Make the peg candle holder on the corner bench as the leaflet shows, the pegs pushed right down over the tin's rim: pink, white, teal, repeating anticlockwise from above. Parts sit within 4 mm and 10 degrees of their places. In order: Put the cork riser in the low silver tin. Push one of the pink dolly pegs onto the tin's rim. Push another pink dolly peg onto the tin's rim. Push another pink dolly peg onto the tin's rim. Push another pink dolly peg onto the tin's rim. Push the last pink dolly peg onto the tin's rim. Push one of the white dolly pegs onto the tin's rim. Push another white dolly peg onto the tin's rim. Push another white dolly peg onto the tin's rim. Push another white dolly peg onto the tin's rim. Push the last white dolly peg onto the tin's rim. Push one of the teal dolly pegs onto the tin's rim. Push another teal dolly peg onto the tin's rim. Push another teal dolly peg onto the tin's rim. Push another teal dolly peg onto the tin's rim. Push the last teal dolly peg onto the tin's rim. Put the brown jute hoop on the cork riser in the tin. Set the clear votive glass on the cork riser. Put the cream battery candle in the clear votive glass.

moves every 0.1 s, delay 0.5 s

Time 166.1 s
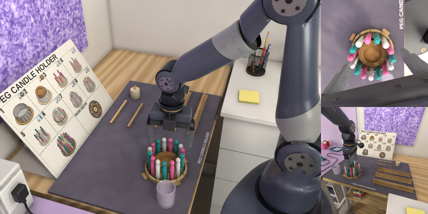C536 R505663419499600500599501489095e561543396

R499514486499493500500
R500510496
hold
R501500500500499501500
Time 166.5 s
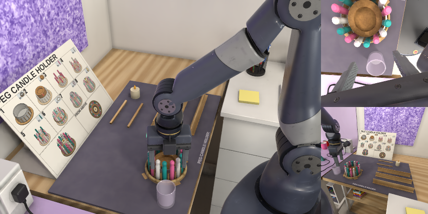C536 R503665395500600501599500513075e561543390

hold
R500500501500500500500
hold
hold
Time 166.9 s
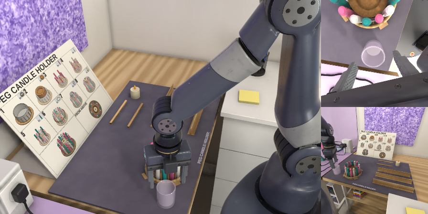C536 R503669391500600500598500519075e557544389

R500505501
R498512501
R498517501
R500516501
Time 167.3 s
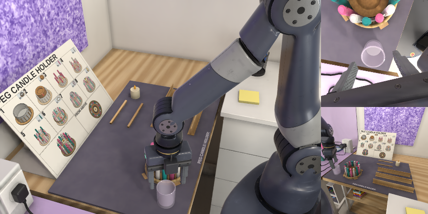C536 R503669391500600500598500520075e557544389

R501511501
R501505500
hold
hold
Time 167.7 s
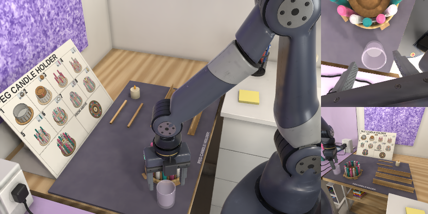C536 R502673391500600500598500520075e552546390

hold
R500499501500500500475
hold
R501500500
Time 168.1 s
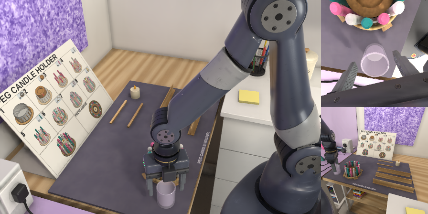C536 R502677391500600500598500520075e549547390

R501500500
hold
hold
R501496501
R501490501500499500500
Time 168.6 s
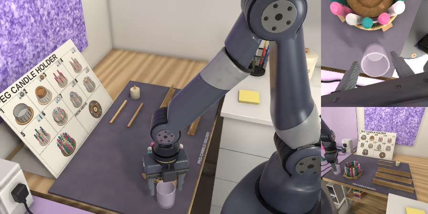C536 R502677391500600500598500520056e549547390

R501480500500497500500
R501467500500495500500
R501458502500492500500
R501454506499490500500
R501462517499490500500
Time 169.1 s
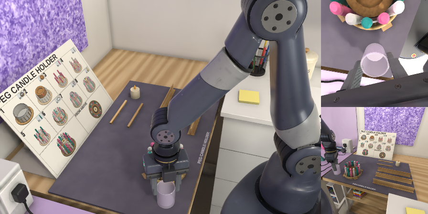C536 R502676391500600500598500520051e551546390

R502477534500490500500
R502491545501490500500
R501497549500490500500
R501502547500490500500
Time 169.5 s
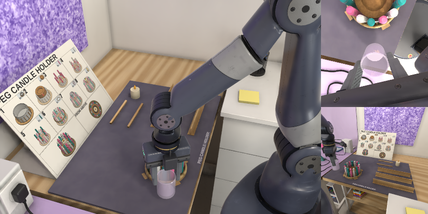C536 R502661392500600500596500529051e565542389

R501507541501491500500
R502515529501492500500
R501524514501493500500
R500526504501495500500
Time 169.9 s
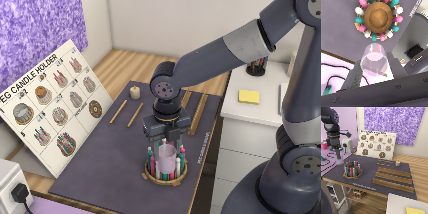C536 R502652407500600500590501543051e568541392

R500521501500496500500
R501513500500497500500
hold
hold
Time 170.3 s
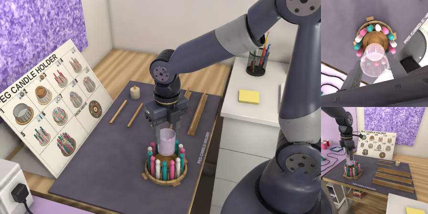C536 R502657422500600499584501555051e562543398

hold
R500503501
R500506501
R500509500
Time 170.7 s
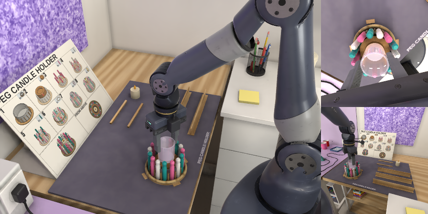C536 R502665422500600500580500560051e557545400

R501511500
R501510500
R501508500
hold
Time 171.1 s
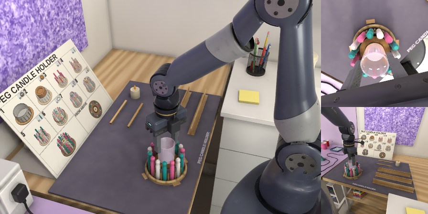C536 R502667422500600500580500559051e556545400

hold
hold
hold
R501501500500500500508
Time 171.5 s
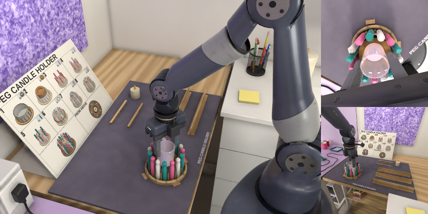C536 R502670422500600500580500559051e553546401

hold
hold
hold
R500498500
R500491500
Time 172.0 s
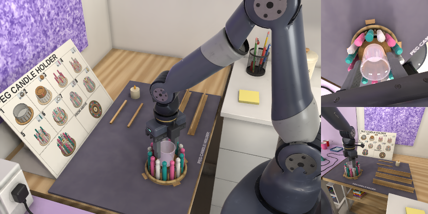C536 R502671422500600500580500559052e553546401

R500484503
R497479516
R492479531501499501467
R487487543502499501500
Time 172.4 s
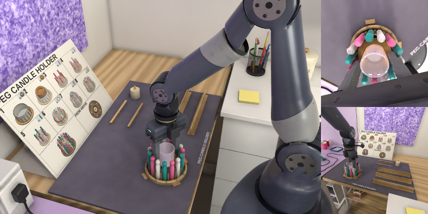C536 R502671422500600500580500559059e553547401

R485496550502499501500
R485500553502499501500
R485500553502499502500
R485499553503499502500
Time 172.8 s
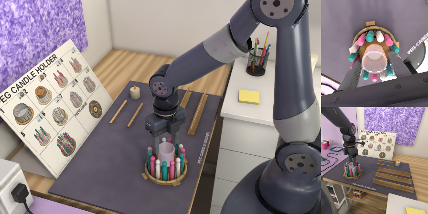C536 R501664427500600500580500560059e557545402

R485499553
R485499553502499501500
R485499552502499501500
R485499552503499502500
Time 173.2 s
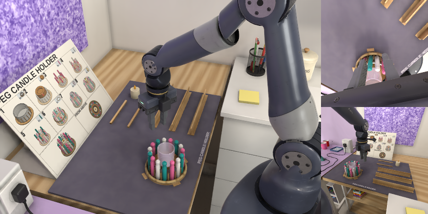C536 R493662451497600502579501561026e550550412

R485499553
R485499553502499501500
R485499553502499501500
R485499552502499502500
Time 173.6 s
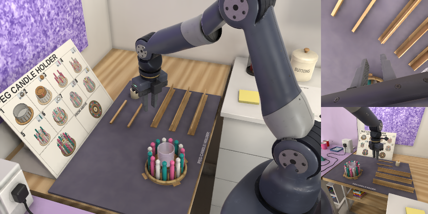C536 R487662471496600505578500562026e544558424

R485501551502499502500
R486508547502499502500
R488516541503499502500
R493519526
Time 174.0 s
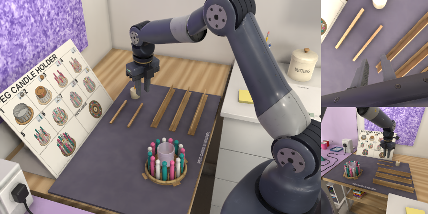C536 R479662494494600507577500563026e538570437

R497517510
R499509502
hold
hold
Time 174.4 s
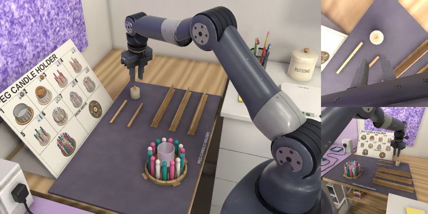C536 R473665516492599509576500564026e532588450

R500499499
hold
hold
R501499499
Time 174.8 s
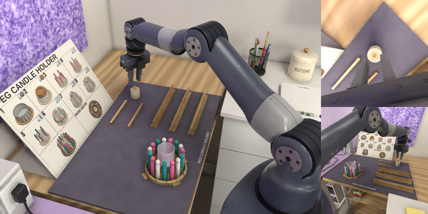C536 R471671520491599510576500565026e531593452

R501499498
hold
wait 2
R500506501
R500514502500499500500
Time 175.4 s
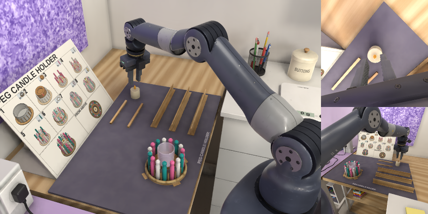C536 R471671520491599511576500565026e531593451

R500518502
R501516501
R501510500
R501504499
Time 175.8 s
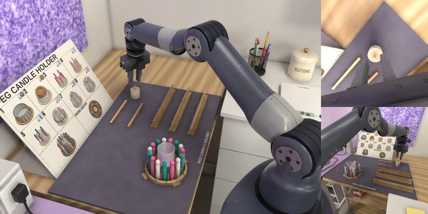C536 R471672520491599511576500565026e531593452

hold
hold
hold
R501499500500500501480
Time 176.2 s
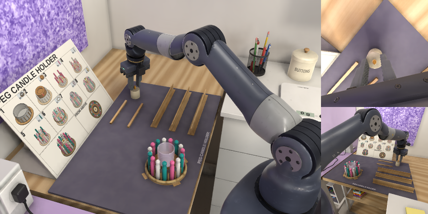C536 R471679521491599510576500565026e530597453

hold
hold
hold
hold
hold
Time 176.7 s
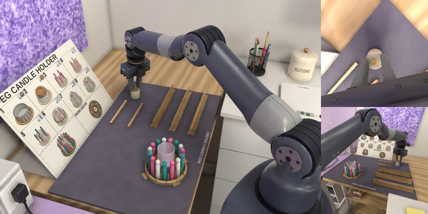C536 R471679521491599510576500565022e530596453

R501495499
R501489498
R502478494
R504466488
R506457482
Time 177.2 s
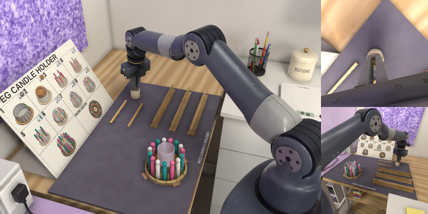C536 R471679521490599510576501565008e530596453

R507452478
R509458472
R513469462
R515483454
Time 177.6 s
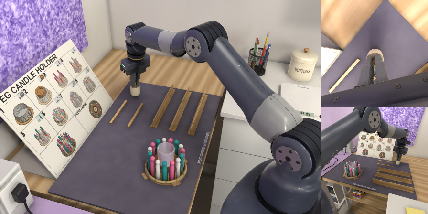C536 R472671518490599511576501565008e532590450

R516492450
R517498449
R517500448
R517500448
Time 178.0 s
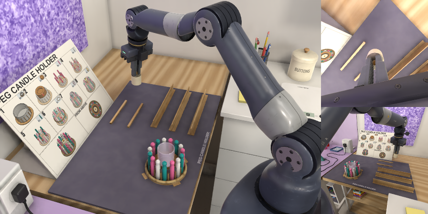C536 R475653506490599511576500565008e538572440

R516500448
R516500448
R517500448
R517499449
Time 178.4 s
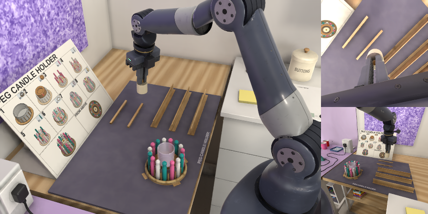C536 R482652484490599511576500565008e545557425

R517499449
R516500449
R516500449
R516500450
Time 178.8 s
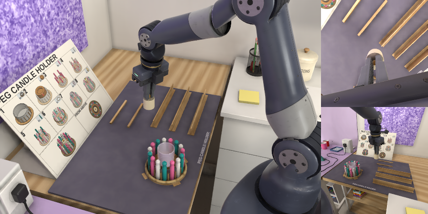C536 R490652462490599511576500565008e554548412

R516500452
R513502461
R508506476
R503507489
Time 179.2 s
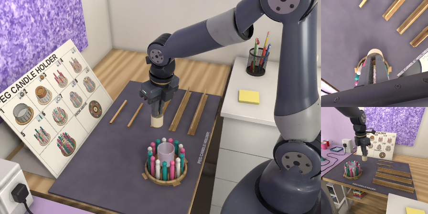C536 R498652437490599511576500565008e563543400

hold
hold
hold
R501500500
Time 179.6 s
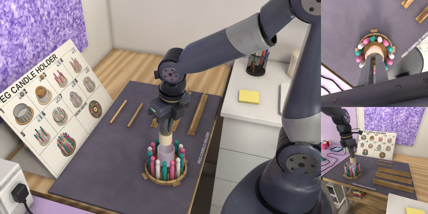C536 R502653423490599511576500565008e570541393

hold
R500503501
R500507502
R500512501
R500515500
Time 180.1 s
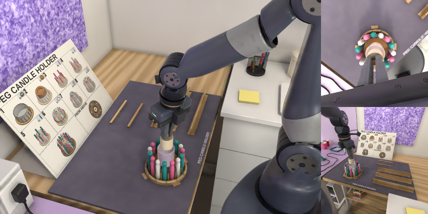C536 R502654422490599511576500565008e570541393

R500519500
R501523501
R501524501
R500521500
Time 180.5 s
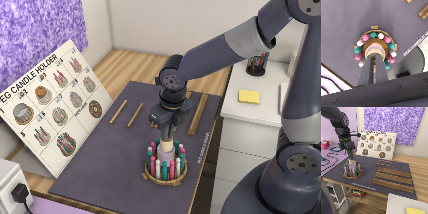C536 R502657422490599510576500565008e568542394

R500514500
R501508500
hold
hold
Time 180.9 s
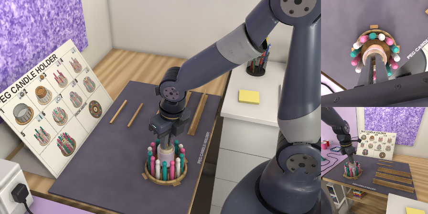C536 R502667422491599510576500565008e560544397

R501501500500500500505
hold
R501500500
R501494500
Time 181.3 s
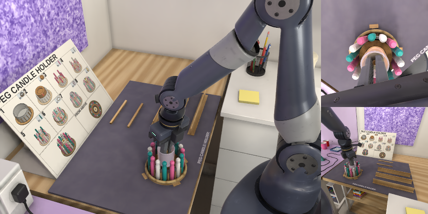C536 R502671422490599511576500565008e557545398

R501486500
R502473500
R505462499
R511457496
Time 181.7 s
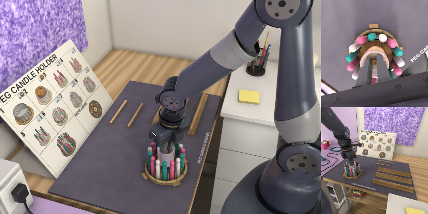C536 R502671422490599511576500565013e557545398

R517458493500500500540
R521461491500500499540
R522466491500500499540
R517475493500500500540
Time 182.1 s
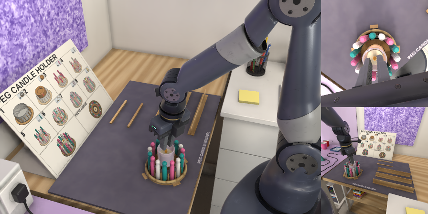C536 R503658422490599511576500565013e566542395

R511484496500500500540
R505493498500500499538
hold
R500500501
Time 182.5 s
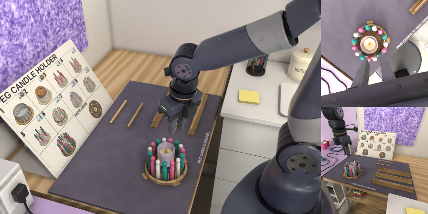C536 R511643419490599511576500565033e585540388

hold
hold
hold
hold
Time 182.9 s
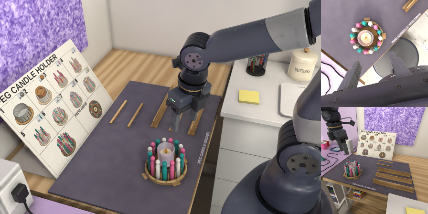C536 R514638417491599511576500565069e590540386

R501500501
hold
R500500501
hold
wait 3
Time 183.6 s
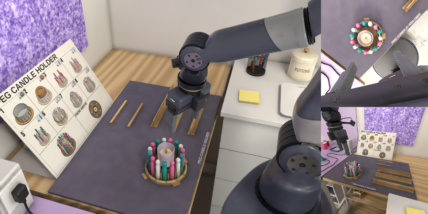C536 R514639418491599511576500565080e590540386

hold
hold
hold
hold
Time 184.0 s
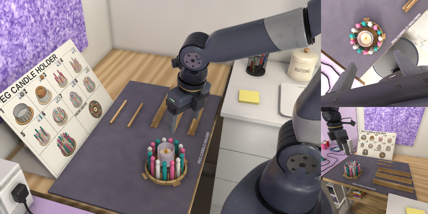C536 R514639418491599511576500565080e590540386

hold
hold
hold
hold
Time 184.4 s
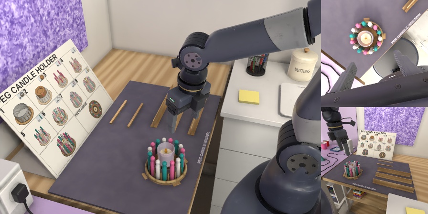C536 R514639418491599511576500565080e590540386

hold
hold
hold
hold
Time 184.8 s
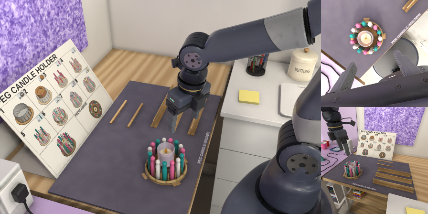C536 R514639418491599511576500565080e590540386

done
